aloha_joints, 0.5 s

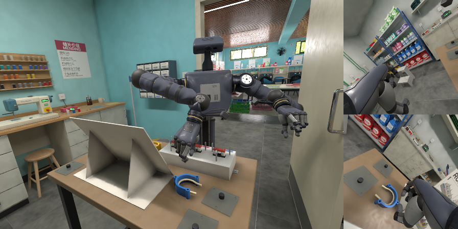R joints 106 31 -117 99 65 -83 100, 586 -191 107, -8 -12 -99, 85 -52 -1, 11, tips 17 28 106, 17 66 108, 7 43 74, -10 40 66, -21 39 59. L joints 28 54 -29 133 21 -68 48, 537 218 153, 46 -6 -89, -88 12 -47, 41, tips 15 -8 117, 15 -85 119, 6 -43 74, -10 -40 66, -21 -39 59. Torso joints 691. Base. Camera 1115 -228 415, -97 -2 -25, -1 100 -7
[0.490, 0.936, -0.510, 2.316, 0.372, -1.180, 0.831, 0.43, 0.015, -0.008, 0.117, 0.015, -0.085, 0.119, 0.006, -0.043, 0.074, -0.010, -0.040, 0.066, -0.021, -0.039, 0.059, 1.855, 0.533, -2.040, 1.727, 1.143, -1.452, 1.750, 0.12, 0.017, 0.028, 0.106, 0.017, 0.066, 0.108, 0.007, 0.043, 0.074, -0.010, 0.040, 0.066, -0.021, 0.039, 0.059, 0.691, 0.000, 0.000, 0.000]

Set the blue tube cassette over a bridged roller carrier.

[0.490, 0.937, -0.510, 2.315, 0.373, -1.180, 0.831, 0.43, 0.015, -0.008, 0.117, 0.015, -0.085, 0.119, 0.006, -0.044, 0.073, -0.010, -0.040, 0.066, -0.021, -0.039, 0.059, 1.775, 0.589, -2.045, 1.681, 1.030, -1.292, 1.816, 0.12, 0.017, 0.028, 0.106, 0.017, 0.066, 0.108, 0.007, 0.043, 0.073, -0.010, 0.040, 0.066, -0.022, 0.040, 0.059, 0.690, 0.000, 0.000, 0.001]
